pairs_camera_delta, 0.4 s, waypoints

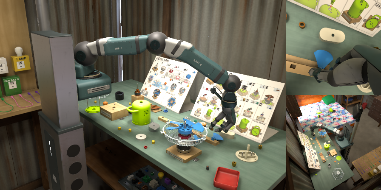R 337 170 1166, -58 81 12, 77 49 40, 0, tips 54 36 120, 20 41 115, 5 40 64. Base. Camera 615, 0 -94 -33

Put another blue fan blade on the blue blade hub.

position x=+0 y=-8 z=-3 rotation rx=+0.0 ry=+0.0 rz=+0.2 thumb thumb_x=+0 thumb_y=+0 thumb_z=+0 index index_x=+0 index_y=+0 index_z=+1 middle middle_x=+0 middle_y=-1 middle_z=+0 | base forward=+0 left=+0 turn_left=+0.0
